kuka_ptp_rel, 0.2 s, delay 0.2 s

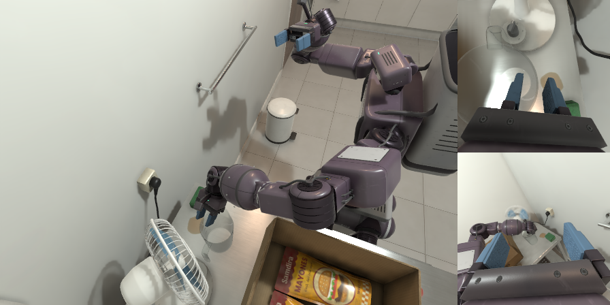R joints 82 32 -18 128 -127 71 54, 485 39 526, 51 86 -7, 82 -51 -27, 94. L joints 106 88 -121 98 65 -73 -68, 589 584 134, 12 63 -77, 96 -28 -8, 36. Torso joints 232. Camera 332 868 999, 27 -54 -80, -92 -39 -5

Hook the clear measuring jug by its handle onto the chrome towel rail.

L: GRIP(0.0)
